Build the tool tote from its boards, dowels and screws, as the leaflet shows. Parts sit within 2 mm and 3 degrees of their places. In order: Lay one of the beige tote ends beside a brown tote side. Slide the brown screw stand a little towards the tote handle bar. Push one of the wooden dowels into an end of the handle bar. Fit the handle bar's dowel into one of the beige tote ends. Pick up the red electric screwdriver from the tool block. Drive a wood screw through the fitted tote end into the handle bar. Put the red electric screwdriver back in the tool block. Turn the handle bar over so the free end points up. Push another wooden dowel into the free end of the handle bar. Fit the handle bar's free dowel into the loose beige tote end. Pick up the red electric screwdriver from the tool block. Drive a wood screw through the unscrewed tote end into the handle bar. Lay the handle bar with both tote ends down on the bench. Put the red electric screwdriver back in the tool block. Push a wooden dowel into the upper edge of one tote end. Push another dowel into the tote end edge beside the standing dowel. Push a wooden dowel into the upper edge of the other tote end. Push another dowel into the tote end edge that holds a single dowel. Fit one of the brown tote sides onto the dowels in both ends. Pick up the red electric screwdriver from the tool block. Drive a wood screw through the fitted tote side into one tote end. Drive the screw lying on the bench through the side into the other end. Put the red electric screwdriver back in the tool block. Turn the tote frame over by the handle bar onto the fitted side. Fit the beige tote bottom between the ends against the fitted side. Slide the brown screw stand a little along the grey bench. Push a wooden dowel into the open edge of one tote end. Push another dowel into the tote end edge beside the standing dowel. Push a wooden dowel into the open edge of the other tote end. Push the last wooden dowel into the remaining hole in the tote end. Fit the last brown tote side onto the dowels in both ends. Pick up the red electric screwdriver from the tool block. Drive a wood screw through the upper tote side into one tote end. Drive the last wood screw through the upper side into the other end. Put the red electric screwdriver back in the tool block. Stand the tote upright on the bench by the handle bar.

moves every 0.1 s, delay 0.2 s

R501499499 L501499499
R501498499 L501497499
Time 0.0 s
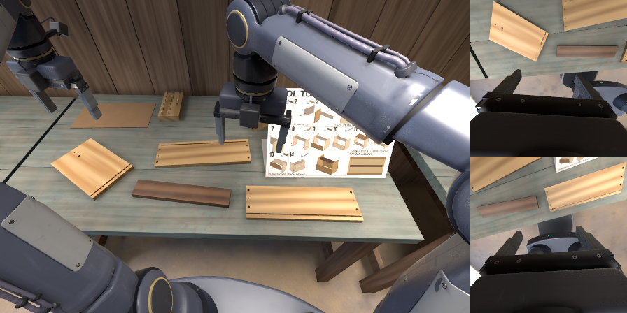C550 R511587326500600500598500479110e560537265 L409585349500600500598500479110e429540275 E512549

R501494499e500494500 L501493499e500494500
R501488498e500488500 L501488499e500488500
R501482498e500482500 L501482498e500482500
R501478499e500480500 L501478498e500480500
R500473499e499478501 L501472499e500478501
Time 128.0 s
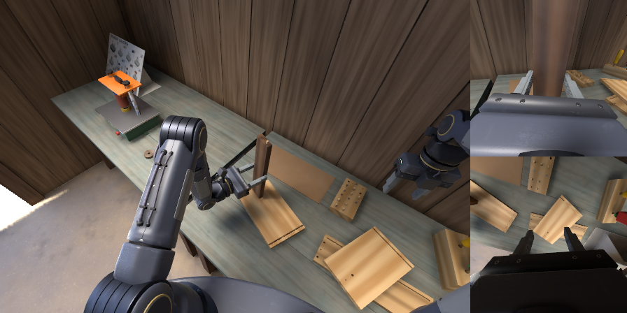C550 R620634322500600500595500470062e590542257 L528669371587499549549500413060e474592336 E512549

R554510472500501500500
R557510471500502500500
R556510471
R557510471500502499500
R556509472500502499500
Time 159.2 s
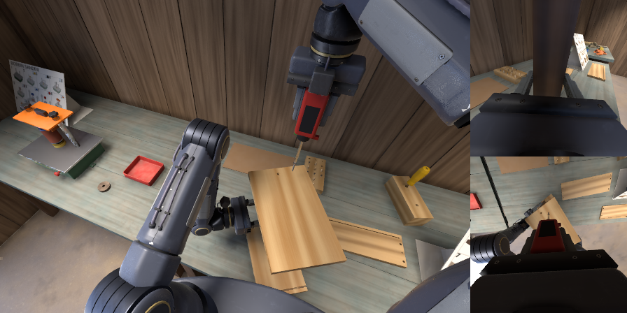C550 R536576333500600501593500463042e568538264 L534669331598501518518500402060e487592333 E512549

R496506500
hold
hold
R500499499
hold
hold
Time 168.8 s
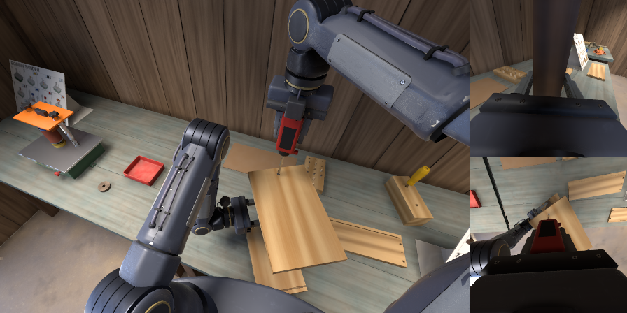C550 R533589334499600501594501465042e569538264 L534669331599501517517500401060e487592333 E512549

R501495499
R500486499
R500478498
R499479498
R500485498
R500492499
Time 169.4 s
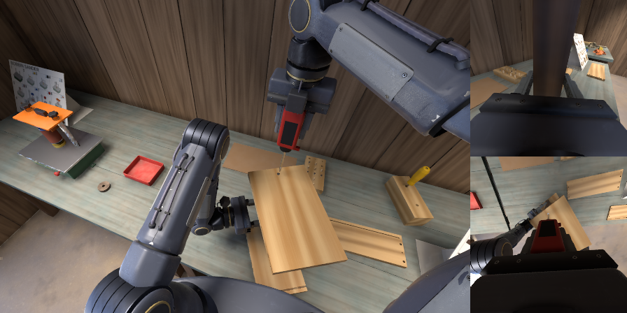C550 R533583334500600501593500462042e568538264 L534669330599501517517500401060e487592332 E512549

hold
R499499499
hold
hold
hold
L499500499498500500512
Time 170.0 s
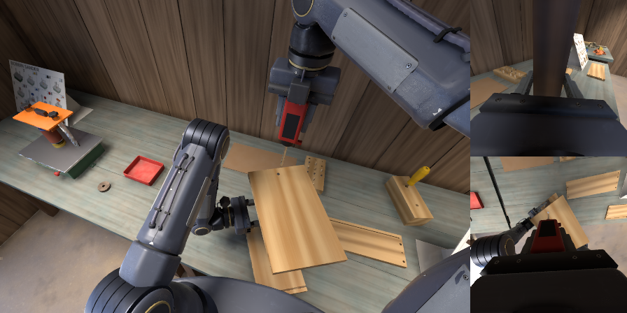C550 R533581334500600501593500463042e567538264 L534669330599501517517500401060e487592332 E512549

hold
hold
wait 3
L503499499
L507498500
L509497501500501499500
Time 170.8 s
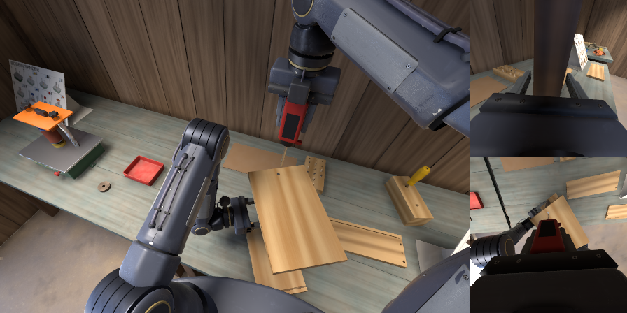C550 R533581334500600501593500463042e567538264 L534669330599501517517498402072e487592333 E512549

L509497501
L507498500
hold
hold
hold
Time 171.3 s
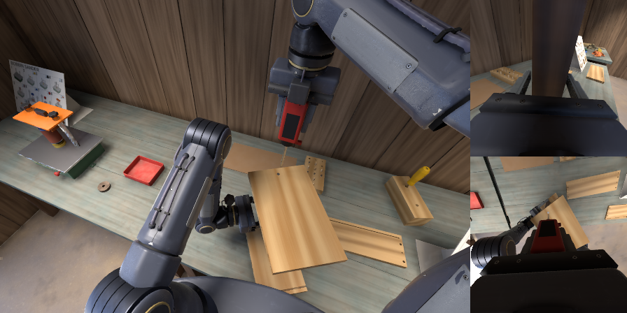C550 R533581334500600501593500463042e567538264 L538668331599500516516498401072e488591332 E512549

L500499500501500500460
L500499499501500500460
L500500499500500500460
hold
L499500499500500500460
L499499499500500500490
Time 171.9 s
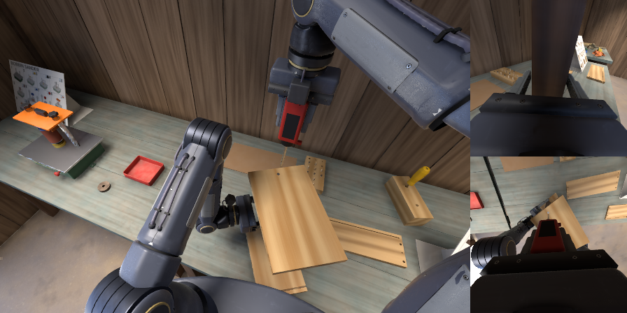C550 R533581334500600501593500463042e567538264 L538668331599500516516498401062e488591332 E512549

L499499499500500500490
L499499499500500500490
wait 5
R503489498
R509480496500502500500
R524483491499505502500
R541491486498508503500 L499498499
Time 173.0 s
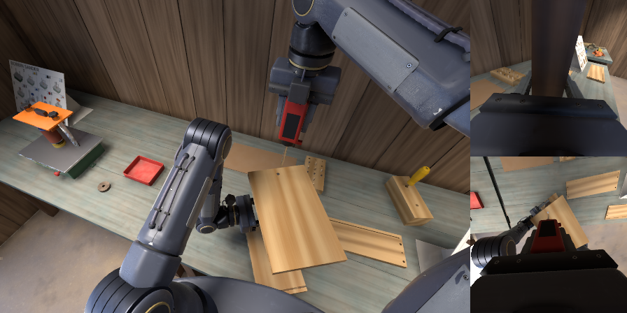C550 R534578333500600501593500463042e567538264 L538668331599500516516498401060e488591332 E512549

R553496482498510503500 L500489499
R556498480499511503500 L500479499
R557499479499511503500 L500471499
R557501478499510503500 L500469498e496472488
R556502478499510502500 L500472499
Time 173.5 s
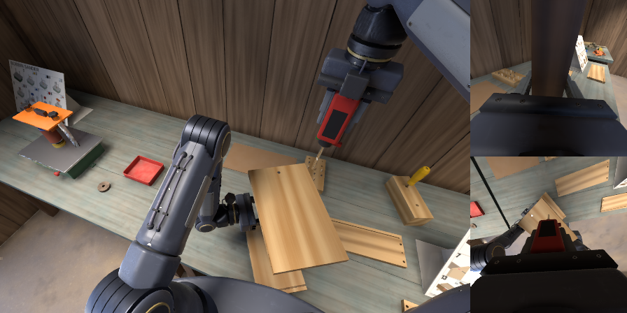C550 R558575326494600499585504448042e579536250 L538663331599501516516500401060e486583329 E512549

R556503478499510502500 L500478499
R556504477500510502500 L499487500
R555505476500510501500 L499494499
R554506475500510500500
R554507474499510500500 L500498499498500499500
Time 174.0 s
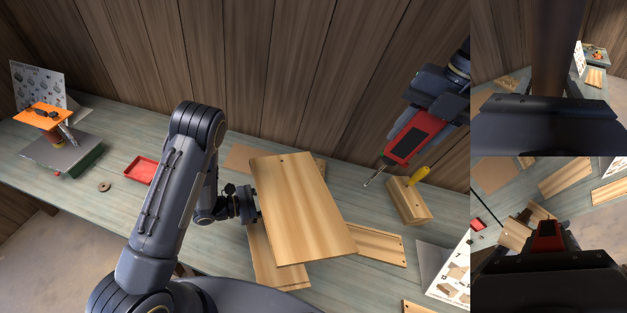C550 R586578316489599499575508434042e584537240 L538653331599501516516500401060e485575325 E512549

R552507473500510500500 L500498499497500499500
R553508472500510500500
R551508471500509500500
R552509470500510499500 L499498499498500499500
R551510469500510499500
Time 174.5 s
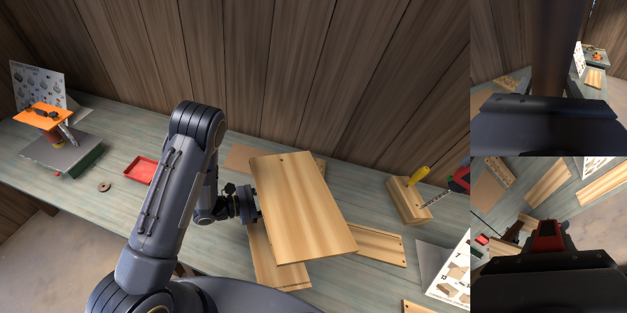C550 R618583301488599501560508421042e585537233 L538653331599501516516499401060e485575325 E512549

R550510468500510499500
R548511467499510498500
R548511464499511497500
R548512463499511497500
R546513462499511497500
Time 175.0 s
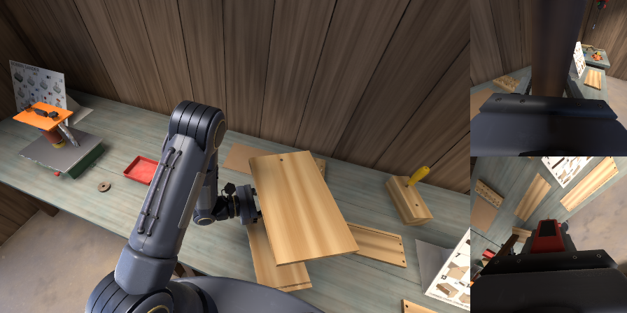C550 R645589284490599503545507411042e588538237 L538653331599500516516498401060e485575325 E512549

R545514461499512496500
R544513459498512496500
R539512461498512496500
R532512465497511496500
R522509473498508496500
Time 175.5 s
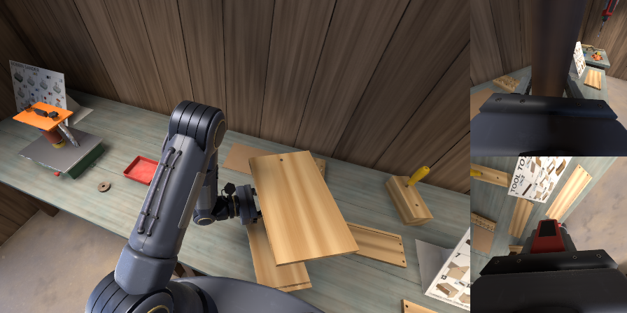C550 R670597264495600502525503403042e597543245 L538653331599500516516498401060e484575325 E512549

R514505482499505497500
R506501491499503499500
R501499497
hold
hold
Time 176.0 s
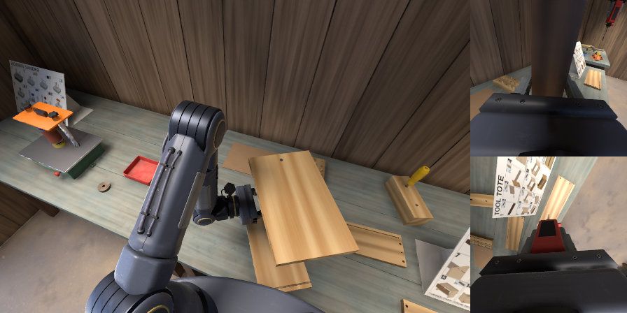C550 R679601253500600500514500401042e601546247 L538653331599500516516498401060e484575326 E512549

hold
hold
hold
R497497499
hold
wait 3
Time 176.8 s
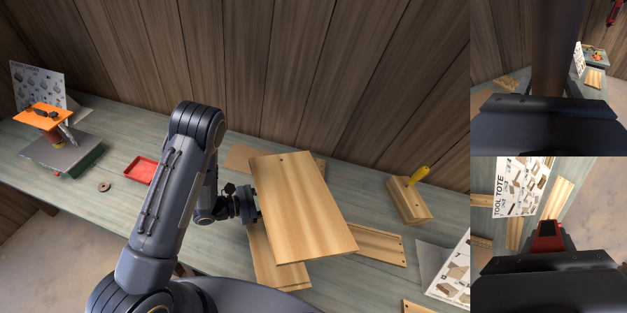C550 R679601254500600499514499401042e600545247 L538653331599500516516498401060e484575326 E512549

B499497506
B498491518
B496483531
B494477543
B493471554
B493467562
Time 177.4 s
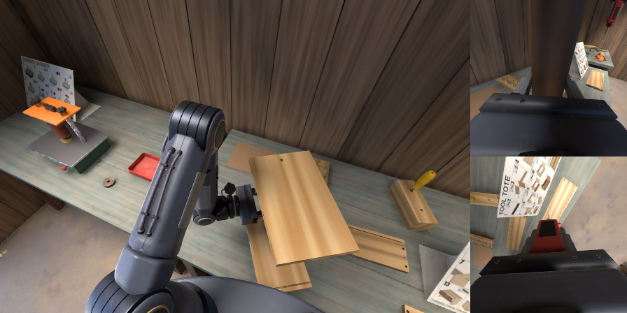C550 R679601253500600499514499401042e601546247 L538653331599500516516498401060e485575325 E512549

L498498500 B492463570
B491461574
B491459579
B492459579
B492460575
